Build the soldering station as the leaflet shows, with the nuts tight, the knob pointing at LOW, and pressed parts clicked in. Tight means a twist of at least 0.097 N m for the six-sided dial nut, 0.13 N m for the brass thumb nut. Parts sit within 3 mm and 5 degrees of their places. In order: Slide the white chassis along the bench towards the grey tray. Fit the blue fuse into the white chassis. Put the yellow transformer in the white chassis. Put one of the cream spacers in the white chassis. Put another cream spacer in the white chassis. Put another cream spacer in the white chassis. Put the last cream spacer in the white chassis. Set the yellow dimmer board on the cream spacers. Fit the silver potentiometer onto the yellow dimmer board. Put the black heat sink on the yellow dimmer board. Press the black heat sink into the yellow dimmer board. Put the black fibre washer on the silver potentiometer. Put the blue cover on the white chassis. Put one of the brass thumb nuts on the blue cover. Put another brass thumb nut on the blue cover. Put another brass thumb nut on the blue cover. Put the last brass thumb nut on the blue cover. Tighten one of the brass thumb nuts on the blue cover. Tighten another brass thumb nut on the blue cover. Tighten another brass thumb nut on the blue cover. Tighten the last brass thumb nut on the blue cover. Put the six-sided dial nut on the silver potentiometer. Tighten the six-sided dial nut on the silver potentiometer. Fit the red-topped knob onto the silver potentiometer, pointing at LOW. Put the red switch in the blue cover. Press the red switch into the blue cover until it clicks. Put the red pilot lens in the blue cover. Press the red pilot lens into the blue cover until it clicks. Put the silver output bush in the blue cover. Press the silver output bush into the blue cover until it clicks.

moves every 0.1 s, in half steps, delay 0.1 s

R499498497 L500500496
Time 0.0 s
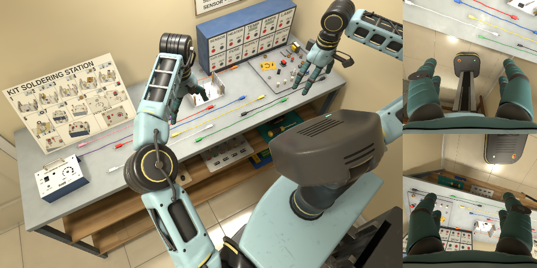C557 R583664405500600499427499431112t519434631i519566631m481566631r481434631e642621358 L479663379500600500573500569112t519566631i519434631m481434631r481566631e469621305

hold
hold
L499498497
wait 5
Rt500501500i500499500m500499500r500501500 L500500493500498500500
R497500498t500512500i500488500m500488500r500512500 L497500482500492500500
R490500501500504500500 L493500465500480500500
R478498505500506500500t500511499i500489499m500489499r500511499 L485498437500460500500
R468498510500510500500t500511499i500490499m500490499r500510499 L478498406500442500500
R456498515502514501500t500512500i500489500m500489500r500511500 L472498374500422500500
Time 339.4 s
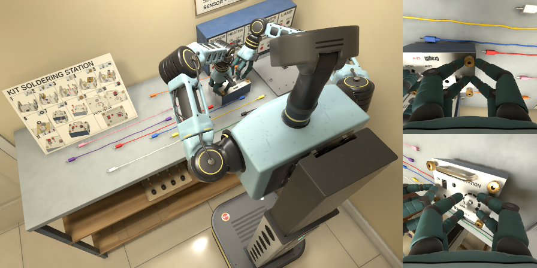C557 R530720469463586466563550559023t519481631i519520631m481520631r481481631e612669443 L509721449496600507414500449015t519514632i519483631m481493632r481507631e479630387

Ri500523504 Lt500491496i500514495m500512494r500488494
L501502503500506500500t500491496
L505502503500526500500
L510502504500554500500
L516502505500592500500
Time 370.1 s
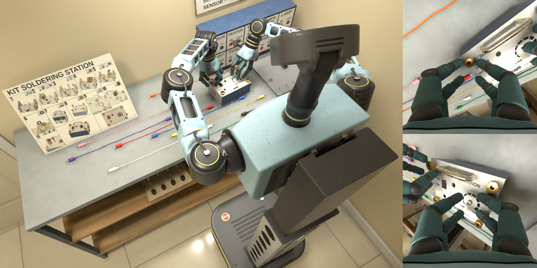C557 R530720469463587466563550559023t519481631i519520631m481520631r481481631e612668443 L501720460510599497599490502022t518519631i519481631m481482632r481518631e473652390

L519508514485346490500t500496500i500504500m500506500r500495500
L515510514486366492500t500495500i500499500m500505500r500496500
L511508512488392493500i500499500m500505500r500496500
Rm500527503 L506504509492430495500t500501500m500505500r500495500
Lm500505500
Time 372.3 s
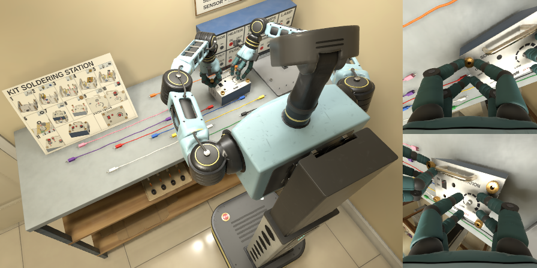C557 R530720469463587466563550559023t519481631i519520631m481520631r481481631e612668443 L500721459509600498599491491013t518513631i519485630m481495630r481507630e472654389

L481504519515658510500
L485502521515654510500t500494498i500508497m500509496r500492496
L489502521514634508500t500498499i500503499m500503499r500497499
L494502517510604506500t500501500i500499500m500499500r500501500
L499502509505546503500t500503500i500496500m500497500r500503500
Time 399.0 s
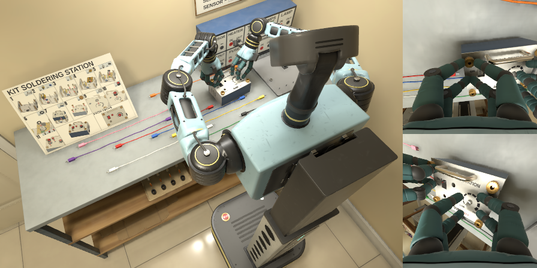C557 R530720469464587466563550559023t519481631i519520631m481520631r481481631e612668443 L502721460512599498594489534013t519514631i519485631m481495631r481507631e472654389

L479504508515658510500
L478502512515658510500
Ri500519503 L482502517515658510500e502498504
L486502519515656510500t500494498i500510497m500509496r500491496e502496504
L490500520514636508500t500498500i500503499m500503499r500497499
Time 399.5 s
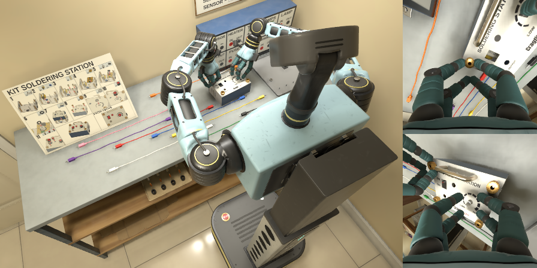C557 R530720469463587466563550559023t519481631i519520631m481520631r481481631e612668443 L497722461504600500574497432012t519514631i519485631m481495631r481507631e472654389

L494500517510604506500t500501500i500499500m500499500r500501500
L499500509505544503500t500503500i500497500m500497500r500503500
L502500501498486499500t500505500i500495500m500495500r500505500
Rm500528503 L505500492493426496500t500506500i500494500m500488500r500510500
L508500486488384493500t500503500i500498500
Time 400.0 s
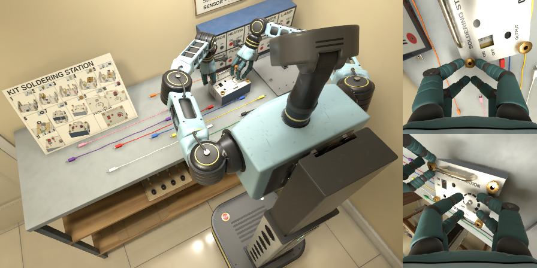C557 R530720469463587466563550559023t519481631i519520631m481520631r481481631e612668443 L496721463502600504525504403019t519517631i519482631m481492631r481510631e472654389

L514500485486358492500t500499500i500501500
Ri500518504 L516500486485348490500t500498500
Rm500527503 L520492491485344490500
L522484495483342489500
L523484500483342489500
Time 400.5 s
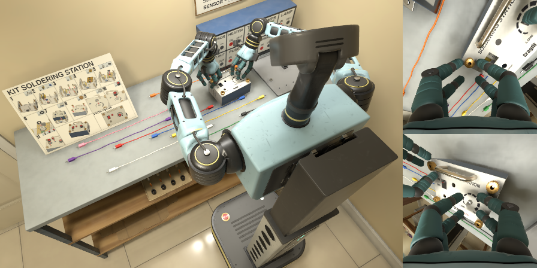C557 R530720469463587466564550559023t519481631i519520631m481520631r481481631e612668443 L499721460506600499591494459022t519519631i519481631m481482631r481518631e472653389

L523490505483342489500t500495500i500505500m500505500r500495500
Re496510500 L521504508482342491500e506494501
Rm500528503 L519514512484346492500t500495500i500506500m500505500r500495500
L515514514486366492500t500495500i500501500m500505500r500495500
L510510514490392494500t500495500m500505500r500495500
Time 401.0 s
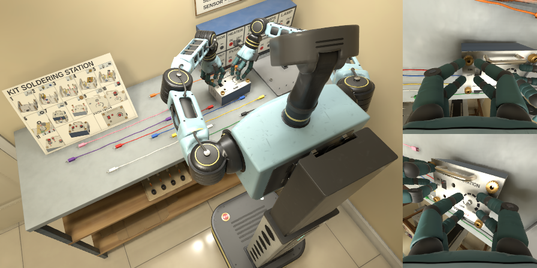C557 R530720469463587466564550559022t519481631i519519631m481519631r481481631e612668443 L503720461514599499578489562014t519514631i519485631m481486631r481514631e473652390

L505508510493430496500t500501500m500505500r500495500
L501506506495468497500m500505500r500495500
Ri500519503 L498506499500510500500m500505500r500495500
Ri500519503 L496504495503546502500t500497499i500504498m500502499r500498499
L491504492508588505500t500493498i500509497m500506497r500495497
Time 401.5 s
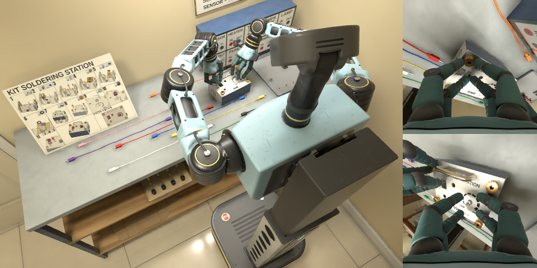C557 R530720469463587466564550559022t519481631i519519631m481519631r481481631e612668443 L505720462517599502543491590016t519515631i519483632m481493631r481507631e473652390

L486504489512620507500t500490496i500513495m500510494r500490494
L481504488514642508500t500490496i500515494m500511494r500489494
L479504492514652508500
L476506497515656510500
L476506501515658510500i500514495
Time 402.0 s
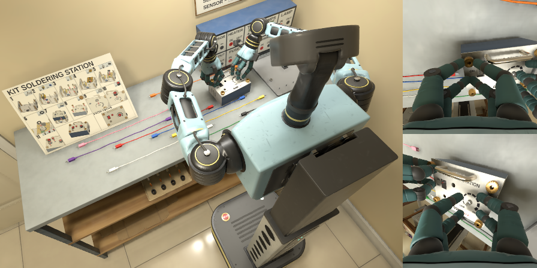C557 R530720469463587466564550559022t519481631i519519631m481519631r481481631e612668443 L502721460512599498594489534012t519512631i519484631m481494630r481506630e472653389

L476504509515658510500
L478504512515660510500
L479504518515660510500
L485502521515654510500t500493498i500510497m500508497r500492497
L489502521514634508500t500498499i500503499m500503499r500497499
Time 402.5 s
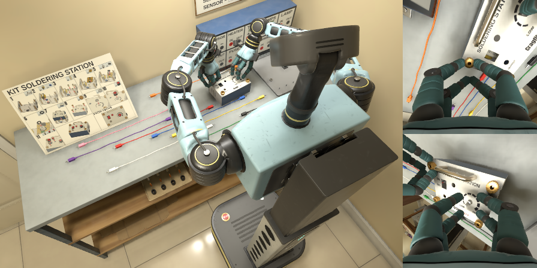C557 R530720469463587466564550559023t519481631i519520631m481520631r481481631e612668443 L497722461504600500573497432012t519513631i519485631m481494630r481506630e472654389

L494502517510602506500t500501500i500499500m500499500r500501500
L498502511505544503500t500503500i500497500m500497500r500503500
L500502500497486501500t500504500i500495500m500495500r500505500e503494502
L505502492492426497500t500505500i500494500m500490500r500510500
L508500486488384493500t500504500i500499500
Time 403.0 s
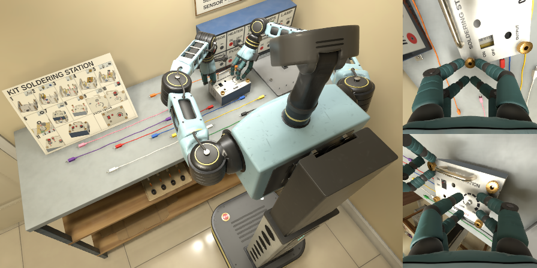C557 R530720469463587466564550559022t519481631i519520631m481519631r481481631e612668443 L496722463502600504525503403018t519516631i519482631m481491630r481509630e472655389

L514500485486358492500t500501500m500493501r500507501
L516498486485348490500
L520490491485344490500
Ri500519502m500528502 L522482495485342490500
L522482499485342490500m500499500r500501500
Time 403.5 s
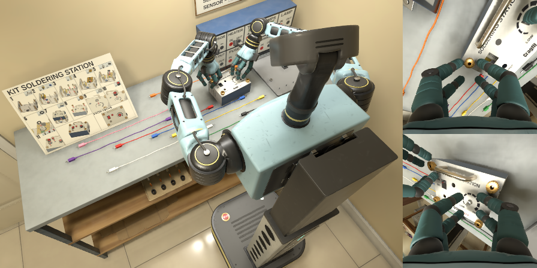C557 R530720469463587466564550559022t519481631i519520631m481519631r481481631e612668443 L499721460506600499591494459022t519519631i519481631m481482631r481518631e472654389

L521490504483342489500t500495500i500505500m500506500r500495500e503490502
L521504508483342489500e505496503
L520514513485346490500t500495500i500505500r500495500e507500504
L515514514486366492500t500495500i500505500m500506500r500495500e503502502
L513510513488392493500t500495500i500501500m500506500r500495500e504500500
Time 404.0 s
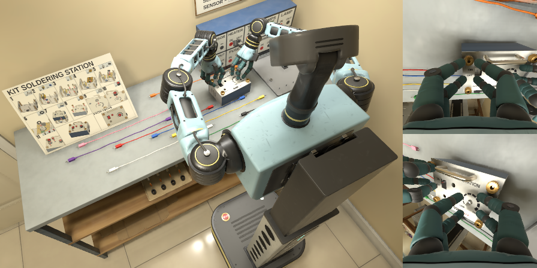C557 R530720469463587466563550559023t519481631i519520631m481520631r481481631e612668443 L503720461515599500578489562014t519514631i519485631m481487631r481514631e473652389

Ri500518503m500528503 L508508510493432496500t500501500i500501499m500506500r500495500
L503508507495464497500t500501500m500506500r500495500
L501506503r500495500
Lt500495498i500505498m500503498r500497498
Ri500518504 L499502502500498500500t500492497i500510497m500508495r500493496
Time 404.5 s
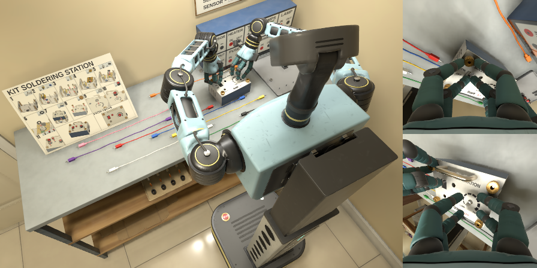C557 R530720469463587466563550559023t519481631i519520631m481520631r481481631e612668443 L505721462517598502540491591015t519515632i519484631m481494632r481508632e473652390

Lt500489496i500514495m500512493r500488494
Li500514495m500512494r500488494
hold
Rm500528503 L499500502500504500500
L497502498502522501500
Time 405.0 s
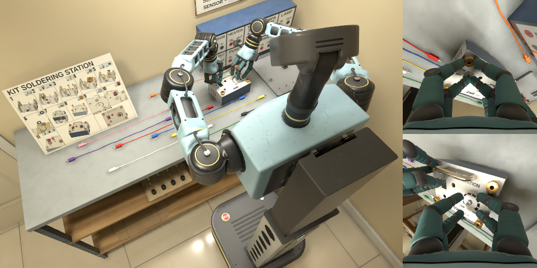C557 R530720469463587466564550559022t519481631i519520631m481520631r481481631e612668443 L505721462517598503539491592012t519513631i519485631m481495630r481507630e473652390

L496502495503544502500
L491502492507578504500
L487504490510606506500
L485504490512624507500
L482504491512632507500
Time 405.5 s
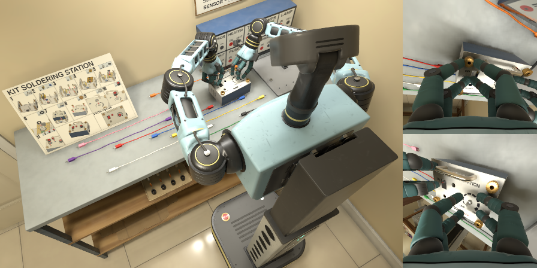C557 R530720469463587466564550559022t519481631i519520631m481520631r481481631e612668443 L503721461515599499574489566012t519513631i519485631m481495630r481507630e473653390

L480504495512636507500
L478504498514638508500
L477504502514638508500
L479504508514638508500
L481504512514638508500
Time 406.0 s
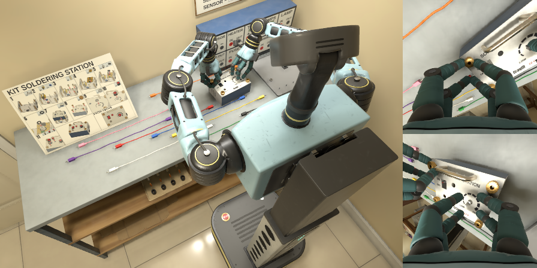C557 R530720469463587466564550559023t519481631i519520631m481520631r481481631e612668443 L499721459508600498597492478012t519513631i519485631m481495630r481507630e473654389

L483504516514638508500
Ri500518503 L486502519514638508500
L487502520512636507500t500493497i500510496m500508496r500492496
L492502521512618507500t500498499i500503499m500503499r500497499
L497502517508592505500t500501500i500499500m500499500r500501500
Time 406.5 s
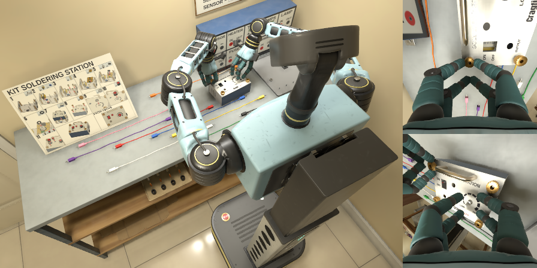C557 R530720469463587466564550559023t519481631i519520631m481520631r481481631e612668443 L496722462502600502540501408013t519513631i519485631m481495630r481507630e472654389

L499502509505542503500t500502500i500497500m500497500r500503500
L499502502500492500500t500504500i500495500m500495500r500505500
L501502494495442497500t500505500i500494500m500489500r500509500
L505500489490410494500t500505499i500498500m500489500r500509500
Re498508499 L508500486488390493500t500501500i500501500e506492501
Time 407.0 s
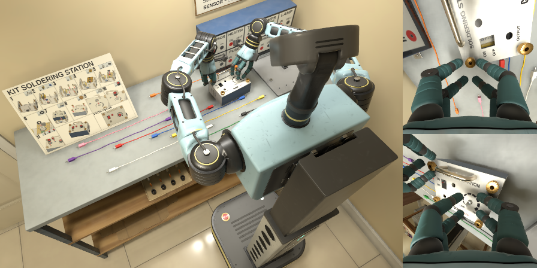C557 R530720469463587466564550559023t519481631i519520631m481520631r481481631e612668443 L496722463502600504531503405024t519519631i519479631m481487631r481514631e472655389

Re498518496 L512500489488382493500t500499500m500496500
L514500490487378494500
L515500491488380493500
L513500494490396494500
L509502496492416495500
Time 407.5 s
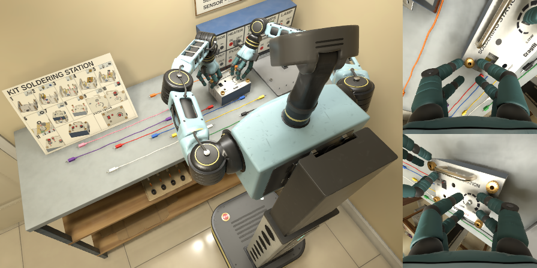C557 R530720469463587466564550559023t519481631i519520631m481520631r481481631e612669443 L499721460506600498590494456022t519519631i519481631m481482631r481519631e473653390

L507502500495446497500
L504502500
Ri500517504
hold
hold
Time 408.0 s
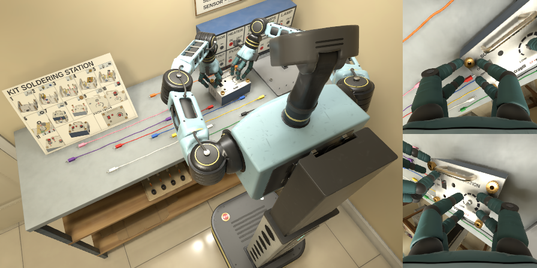C557 R530720469463587466564550559022t519481631i519519631m481519631r481481631e612669443 L500721460508600498599491485022t519519631i519481631m481482631r481519631e473653389

hold
Ri500518503m500528503 L498502499498500499500t500495500i500505500m500504500r500496500
hold
Lt500495500i500505500m500504500
Lt500495500i500501500m500504500r500496500
L500504500t499500500m500504501r500496501
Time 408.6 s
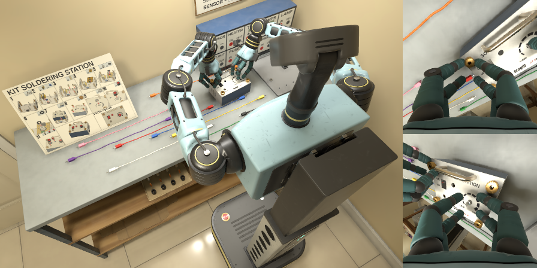C557 R530720469463587466564550559022t519481631i519519631m481519631r481481631e612669443 L500721459509600497599491486015t519515631i519484632m481485631r481515631e472653389

Lm500504500r500496500
Lt500501499m500505500r500496500
L500504500497502501500m500505500r500495500
Ri500519503 L497504501499510502500m500505500r500495500
L497504501502522501500m500505500r500495500
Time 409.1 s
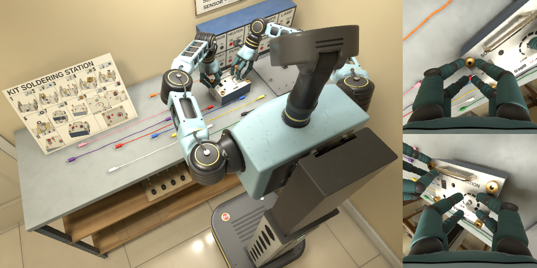C557 R530720469463587466564550559022t519481631i519519631m481519631r481481631e612669443 L500721459509600497598491485015t519515631i519484631m481492631r481509631e472654389

L493504503503538502500t500495498i500508497m500507497r500493497
L492504505503552502500t500484493i500525488m500523486r500478487
L492504505505562503500t500475486i500537475m500535472r500466473
L492504505505564503500t500472484i500540471m500537468r500463469
Rm500529503 L492502505505556503500m500536469
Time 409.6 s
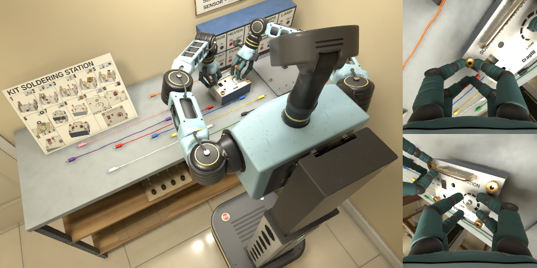C557 R530720469463587466564550559022t519481631i519519631m481519631r481481631e612669443 L498722460506600498590494457011t519513630i519487630m481496630r481505630e473654390

L494502506503546502500t499474485i500539472
L497502505502530501500
hold
hold
L501502503
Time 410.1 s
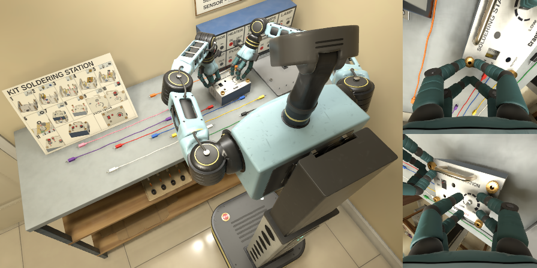C557 R530720469463587466564550559023t519481631i519520631m481520631r481481631e612669443 L497722460504600498577496436010t518513629i519487630m481496630r481505630e473654390

hold
Ri500518502
Rm500528503 L504500505500500500500t501480490i500531481m500529479r500471479
L502500504502506501500t500493497i500511495m500511494r500489494
L501500506502512501500t500501500i500499500m500499500r500501500
L501500506502516501500t500503500i500497500m500497500r500503500
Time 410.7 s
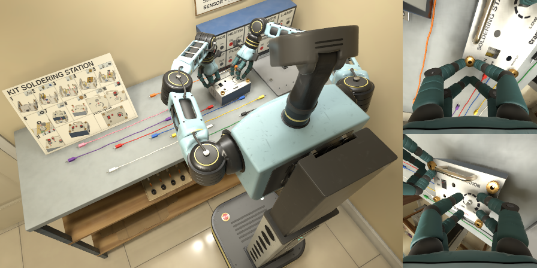C557 R530720469464587466564550559023t519481631i519520631m481520631r481481631e611669443 L497722460504600499575496434011t518513629i519486630m481495630r481506630e473654389

L501500506502520501500t500504500i500496500m500496500r500504500
L500500504502520501500
L498500503502516501500
L500500500500494500500t500498500m500496500r500504500
L504498498497464498500t501499501i500501500m500492500r500508500
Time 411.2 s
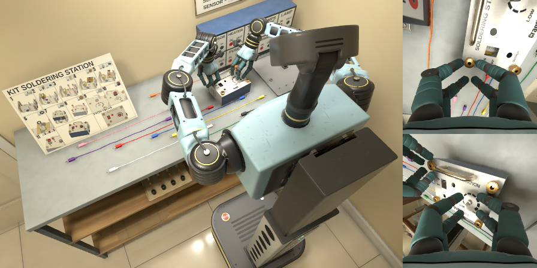C557 R530720469464587466563550559023t519481631i519520631m481519631r481481631e611669443 L497722461503600500566498425020t518517629i519482630m481491630r481510630e473654390

L508500495493428496500t501501501i500500501m500492500
L513500494490402494500m500494501r500506501
L513500494490402494500t500502501
L512500496492416495500
Ri500517503 L508500498495444497500m500499500
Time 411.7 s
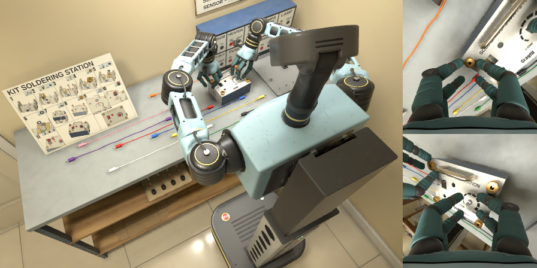C557 R530720469464587465563550559023t519481631i519520631m481519631r481481631e611669443 L499722460507600497594493467021t518518631i519482631m481482631r481518631e473654390

Lm500499500
Rm500528502 L502502501
hold
hold
hold
Lt500495500i500506500m500505500r500495500
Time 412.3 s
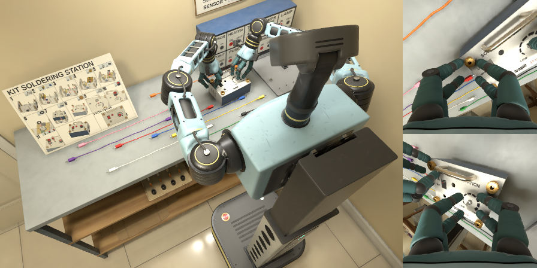C557 R530720469463587466563550559023t519481631i519520631m481519631r481481631e612669443 L500722459508600497599491485021t518519631i519482631m481481631r481518631e472654389

L502500501
Lt500495500i500501500m500505500r500495500
L502502501t500499500m500505500r500495500
Lm500505500r500495500
Lt500501500m500505500r500495500
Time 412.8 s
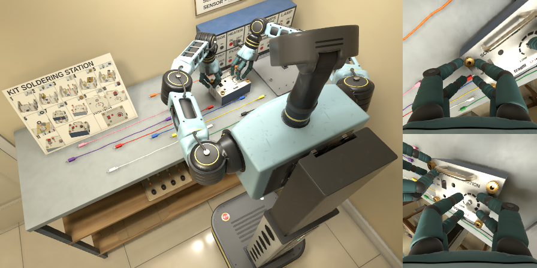C557 R530720469463587466563550559023t519481631i519520631m481519631r481481631e612669443 L500721459508600497599491485018t518515631i519481632m481488631r481512631e472654389

Lm500505500r500495500
L499504502m500505500r500495500
L499504502500508500500t500496498i500507497m500504498r500496498
L496502502502520501500t500487494i500521491m500516491r500484491
L496502502503536502500t500477488i500535480m500529479r500471479
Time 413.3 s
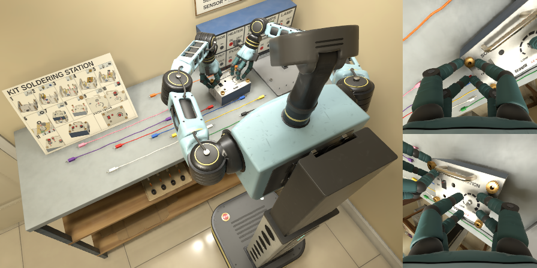C557 R530720469463587466563550559023t519481631i519520631m481520631r481481631e612669443 L499722459508600497598491483017t518514631i519482632m481493631r481507631e472654389

Ri500517504 L495502504503548502500t500472483i500544470m500536469r500464469
Rm500528503 L494502506504548500500m500535471r500465471
L496502507504542500500t500473484m500534471r500466471
L497502505503528499500m500533471r500467471
Lm500532471r500468471
